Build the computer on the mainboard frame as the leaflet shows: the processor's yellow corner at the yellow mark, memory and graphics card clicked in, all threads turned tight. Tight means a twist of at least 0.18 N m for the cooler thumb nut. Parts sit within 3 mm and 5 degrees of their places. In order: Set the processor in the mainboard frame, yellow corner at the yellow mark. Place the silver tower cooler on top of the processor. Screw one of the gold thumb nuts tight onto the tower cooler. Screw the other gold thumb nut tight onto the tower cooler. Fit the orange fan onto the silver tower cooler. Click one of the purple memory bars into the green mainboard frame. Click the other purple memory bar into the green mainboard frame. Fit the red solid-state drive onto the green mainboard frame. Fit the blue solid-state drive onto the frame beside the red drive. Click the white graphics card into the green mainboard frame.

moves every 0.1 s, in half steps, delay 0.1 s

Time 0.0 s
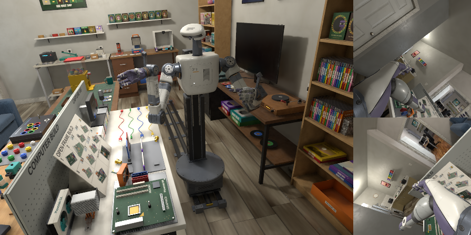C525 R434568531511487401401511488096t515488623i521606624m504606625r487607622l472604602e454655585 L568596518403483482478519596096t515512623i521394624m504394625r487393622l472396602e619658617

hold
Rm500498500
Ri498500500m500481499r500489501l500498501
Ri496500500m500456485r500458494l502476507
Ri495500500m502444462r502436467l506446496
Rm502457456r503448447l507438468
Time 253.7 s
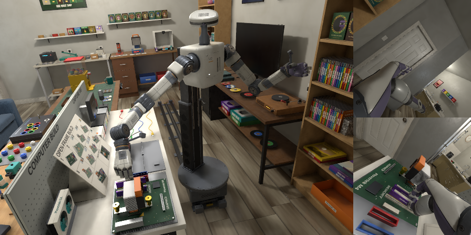C525 R434666445503599488521488403000t515539624i523555625m506554625r490543556l478542551e442617554 L645575538427483434431519570096t515512623i521394624m504394625r487393622l472396602e638637649

R501512494506496507500
R501516494t506542474
R500520498
R500522500
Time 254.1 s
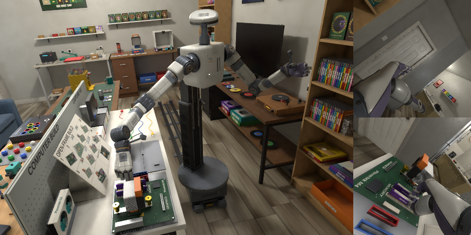C525 R434669444500600490523491403000t516539624i523555625m506554625r490543556l478542551e443617551 L646575538427483434431519570096t515512623i521394624m504394625r487393622l472396602e638637649

R499522502
R499522502502500500500
hold
hold
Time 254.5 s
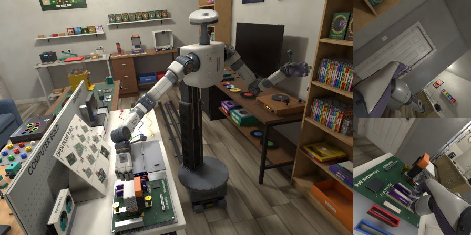C525 R434669444500599490523490403000t515539624i522555625m506554625r490543556l478542551e444617551 L646575539427483434431519570096t515512623i521394624m504394625r487393622l472396602e638637649

hold
hold
R499526504
R498534507
R498540509
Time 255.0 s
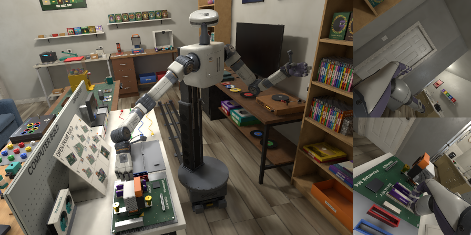C525 R434670444500599489523490403000t515539624i522555625m506554625r490543556l478542551e444617551 L646575539427483434431519570096t515512623i521394624m504394625r487393622l472396602e638637649

R498544509t507543472
R498544509
hold
hold
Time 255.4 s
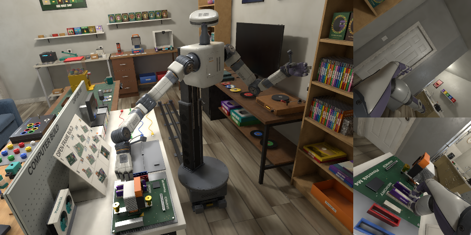C525 R434670445500599488523489403000t515540623i522555625m506554625r490543556l478542551e444618551 L646575539427482434431519570096t515512623i521394624m504394625r487393622l472396602e638637649

R498550511
R498556511
R498558509
R497562511
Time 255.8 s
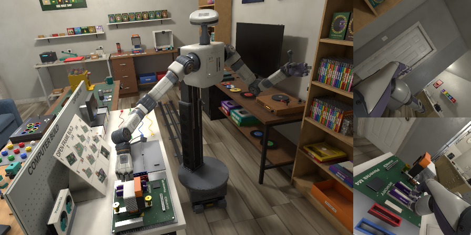C525 R434671445500599488523488403000t515540623i522555625m506555625r490543556l478542551e445619551 L646575539427482434431519570096t515512623i521394624m504394625r487393622l472396602e638637649

R497564511
hold
hold
R498552509
R498540507
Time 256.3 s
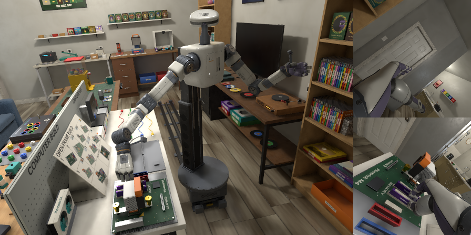C525 R434671445500599487523488403000t515540623i522555625m506555625r490543556l478542551e445619551 L646575540427482434431519570096t515512623i521394624m504394625r487393622l472396602e638637649

R499526502
R498514500
R500502500
R500494498
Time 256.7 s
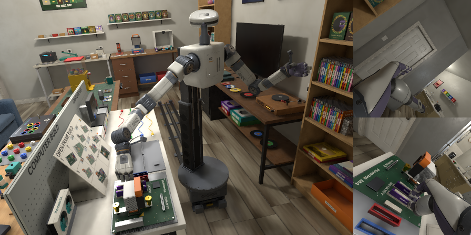C525 R434671445500600490523491403000t515540623i523555625m506555625r490543556l478542551e444618551 L646575538427483434431519570096t515512623i521394624m504394625r487393622l472396602e638638649

R501492498
hold
hold
R500496500
R500500500t504534482i497482492m498482490
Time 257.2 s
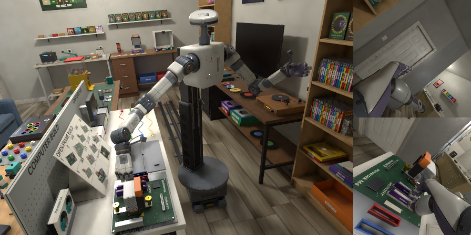C525 R434671444500600491523491403000t516540623i523555625m506555625r490543556l478542551e444617551 L645575538427483434431519570096t515512623i521394624m504394625r487393622l472396602e638637649

Rt501512496i499494498m499494497
Rt500499500i500501500m500501500
Rt500497500i501503500m500503500
Rt500496500i500505500m500505500
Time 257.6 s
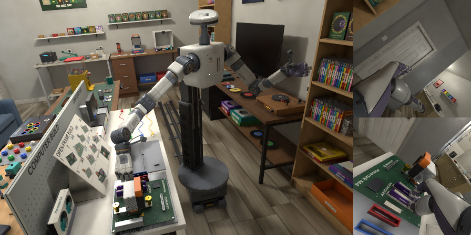C525 R434670444500600491523491403005t515537624i522557626m507557626r490543556l478542551e444617551 L646575538427483434431519570096t515512623i521394624m504394625r487393622l472396602e638637649

hold
Rt500498500i500502500
Rm500503500
Rm500503500
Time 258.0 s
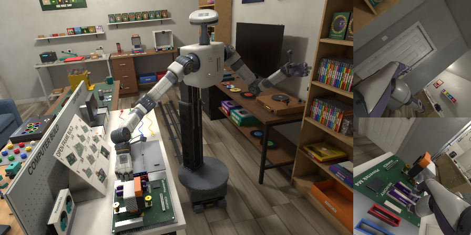C525 R434670444500600491523491403011t515534624i522561625m506559625r490543556l478542551e444617551 L646575538427483434431519570096t515512623i521394624m504394625r487393622l472396602e638637649

hold
Rm500503501
hold
Rm500504502
hold
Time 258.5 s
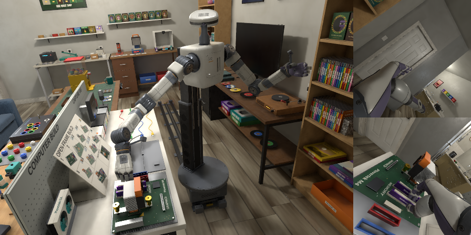C525 R434670445500600491523491403011t515534624i522561625m506560625r490543556l478542551e444617551 L646575538427483434431519570096t515512623i521394624m504394625r487393622l472396602e638637649

R500492500t500493500i501505500m500510501r500498504l501498503
R500474500m500511500l500499503
R497458511500504500500i501505500r500498507l501498506
R492448535500510498500m500500499l500499504
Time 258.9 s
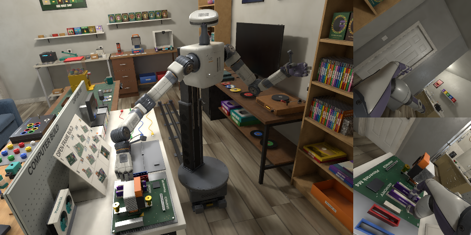C525 R434667445500600491523491403023t515529624i523565625m506569626r490542559l478541553e442616552 L646575538427483434431519570096t515512623i521394624m504394625r487393622l472396602e638637649

R485452565501522496500m500496500r500500502
R478458588501536494500r500500502l500500502
R475468599500548492500r500500502e471524610
R475474601498554490500
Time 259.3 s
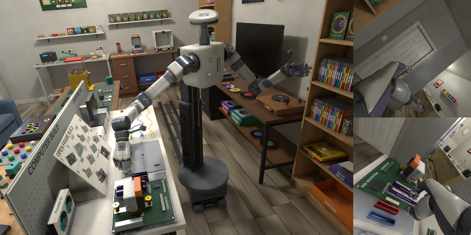C525 R431658458501600490504490401024t515528624i523566625m506567625r490541563l478540557e435620571 L645575538427483434431519570096t515512623i521394624m504394625r487393622l472396602e638637649

R476478605497556488500r500500502l501500501
R476480605497556488500
R476482605498556490500r500499501l500500501
R476484605496556491500l500499501
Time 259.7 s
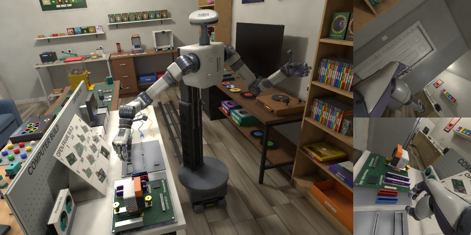C525 R426653476504599487470489405024t515528624i523566625m506567625r490541565l479540559e436625587 L646575538427483434431519570096t515512623i521394624m504394625r487393622l472396602e638638649

R476488605496556491500
R476490605494556491500
R478490604494556493500
R479492606494556493500
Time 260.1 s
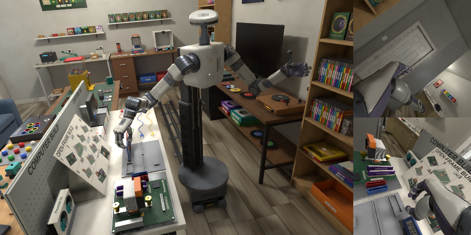C525 R420650500503598480432488428024t515528624i523566625m506567625r490540566l479539560e445635607 L646575538427483434431519570096t515512623i521394624m504394625r487393622l472396602e638638649

R479494606492554494500
R479498606492554494500e556524560
R480502604493552496500e555520557
R482508597495544497500
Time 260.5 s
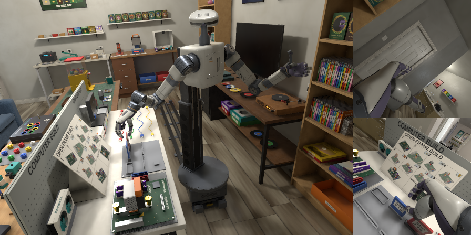C525 R415648521498597474409488460024t515528624i523566625m506567625r490540566l479539560e456640620 L646575538427483434431519570096t515512623i521394624m504394625r487393622l472396602e638637649

R484518580495530497500
R489526554498518499500
R493524531
hold
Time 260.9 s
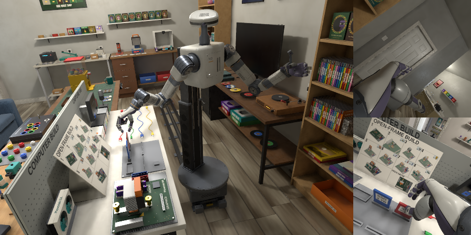C525 R412651536494596472403488479024t515528624i523566625m506567625r490540566l479539560e465642628 L646575538427483434431519570096t515512623i521394624m504394625r487393622l472396602e638637649

hold
hold
R500502500
R500504500
R501516498500502498500
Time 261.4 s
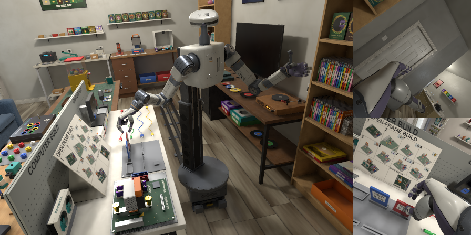C525 R412652537494596472403488479024t515528624i523566625m506567625r490540566l479539560e465642628 L646575538427483434431519570096t515512623i521394624m504394625r487393622l472396602e638637649

R502528493
R502532493
R501528498
R502518500
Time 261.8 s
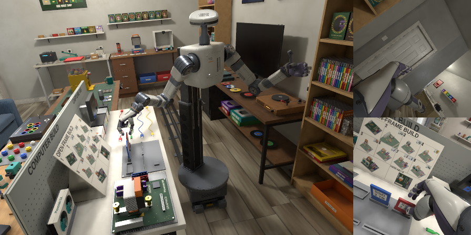C525 R412657536495596472403489479024t515528624i523566625m506567625r490540566l479539560e468644628 L646575538427483434431519570096t515512623i521394624m504394625r487393622l472396602e638637649

hold
hold
Rt500503501i501495500m500495500
hold
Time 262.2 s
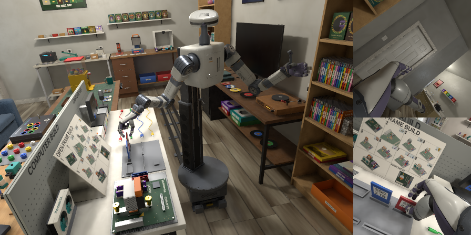C525 R412659536495596472403489479024t515528624i523566625m506566625r490540566l479539560e468644628 L646575538427483434431519570096t515512623i521394624m504394625r487393622l472396602e638637649

Rt500504500i500495500m500494500
Rt500505500i500494500m500494500
Rt500505500i500495500m500494500
Rt500505500i500494500m500494500
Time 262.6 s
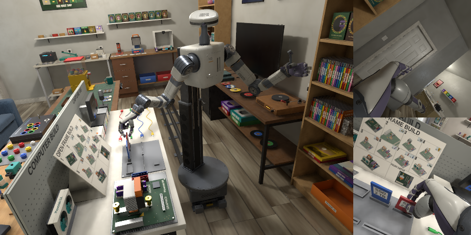C525 R412658536495596472403489479012t515532625i524559626m506559626r490540566l479539560e468644628 L646575538427483434431519570096t515512623i521394624m504394625r487393622l472396602e638637649

Rt500505500i500494500m500494500
Rt500505500i500494500m500494500
Rt500509497i499496498m500496498
Rt503527488i497488494m499489493r500501498l500501498
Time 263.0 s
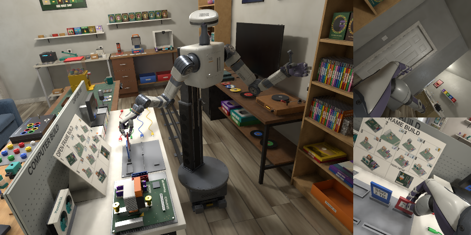C525 R412658536495596472403488479004t515535625i524554626m506553626r490540566l479539560e468644628 L646575538427483434431519570096t515512623i521394624m504394625r487393622l472396602e638637649

Rt506542475i495481489m498482487r500500497l501500497
Rt507544472i494478488m498479485l501501497
Rt506543473i494476488m498477486r500500497l501501497
Rr500500497
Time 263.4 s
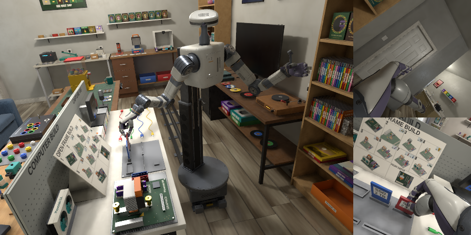C525 R412659536495596472403489479000t516539624i524554625m506554625r490540563l479540556e468644628 L645575538427483434431519570096t515512623i521394624m504394625r487393622l472396602e638637649

Rl500500498
Ri494476487m498477485r500500497l500500498
hold
Rr500501497l500501498
R500488500
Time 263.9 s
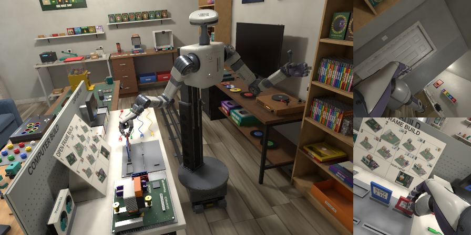C525 R412659536495596472403488479000t515539624i524554626m506554625r491540559l479540554e469644628 L645575538427483434431519570096t515512623i521394624m504394625r487393622l472396602e638637649

R500470500
R506454507r499501498l500501498
R518446516500496498500e481480515
R537442516500484498500
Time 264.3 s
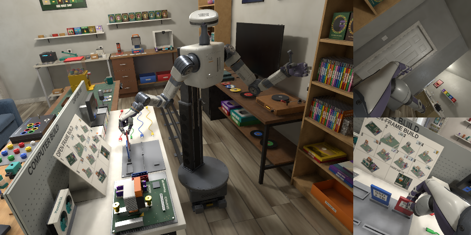C525 R413654536494596472403488480000t515538624i524554625m507554625r490541557l479541552e467643627 L645575538427483434431519570096t515512623i521394624m504394625r487393622l472396602e638637649

R559436504500468500500t507543473r500502499
R570442475500456500500
R570456442500446500500
R559476414502442500500
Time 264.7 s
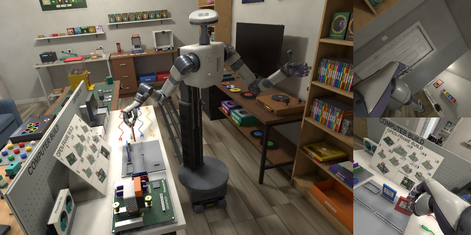C525 R425640535501596471410489458000t515538624i524554625m507554625r490543556l478542551e460637630 L646575538427483434431519570096t515512623i521394624m504394625r487393622l472396602e638637649

R552490399500442500500
R544498395500442500500
R542502393498440500500
R537504392498440500500
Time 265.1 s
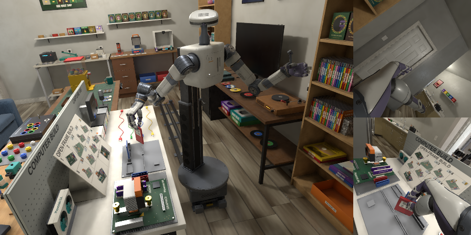C525 R436638515512596475435489425000t515538624i524554625m507554625r490543556l478542551e448633618 L645575538427483434431519570096t515512623i521394624m504394625r487393622l472396602e638637649

R533506389498442500500
R528510386500442500500
R523512385500442498500
R518516387498442499500
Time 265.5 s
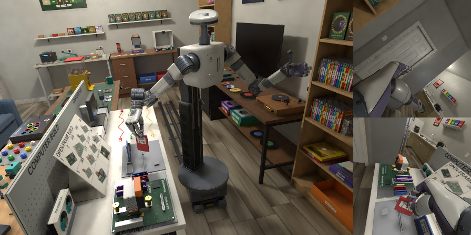C525 R443640493521596483471489405000t515538624i524554625m507554625r490543556l478542551e438628599 L645575538427483434431519570096t515512623i521394624m504394625r487393622l472396602e638637649

R509518385498442499500
R495522388498446500500
R483526395498456500500
R475528415498470500500
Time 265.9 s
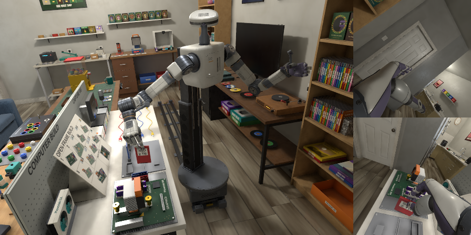C525 R445644471527596492510489401000t515538624i524554625m507554625r490543556l478542551e435620575 L646575538427483434431519570096t515512623i521394624m504394625r487393622l472396602e638637649

R476526442498484500500
R480520468498494500500
R489512488
hold
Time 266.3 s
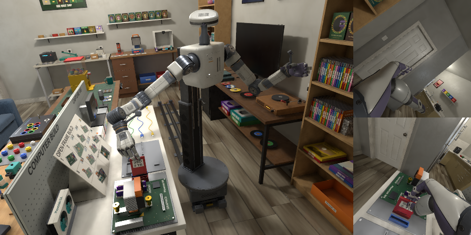C525 R441648460528596494520488403000t515538624i524554625m507554625r490543556l478542551e436617565 L646575538427483434431519570096t515512623i521394624m504394625r487393622l472396602e638637649

hold
hold
R503508497500502500500
R504516493500504500500
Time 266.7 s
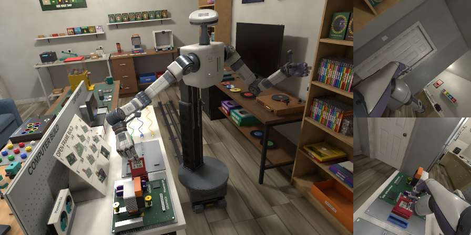C525 R441649460528596494520488403000t515538624i524554625m507554625r490543556l478542551e436618565 L646575538427483434431519570096t515512623i521394624m504394625r487393622l472396602e638637649

R503522495500504500500
R500520498
R500514500
hold
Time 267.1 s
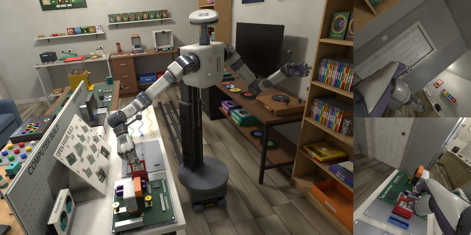C525 R441652459528596493518487402000t515538624i524554625m507554625r490543556l478542551e437619565 L646575538427483434431519570096t515512623i521394624m504394625r487393622l472396602e638637649

hold
hold
R498520500
R498532500
R498538500
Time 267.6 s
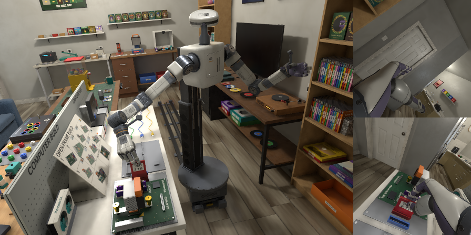C525 R441653459528596492518487403000t516539624i524554625m507554625r490543556l478542551e438620565 L646575538427483434431519570096t515512623i521394624m504394625r487393622l472396602e638637649

R498542500
R498544500502500501500
R496542501
R496534501
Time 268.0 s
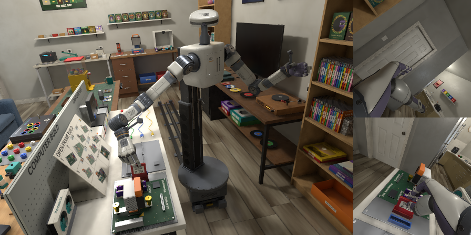C525 R442657459528596492518487403000t516539624i524554625m507554625r490543556l478542551e439621565 L646575539427483434431519570096t515512623i521394624m504394625r487393622l472396602e638637649

R499524502
hold
hold
hold
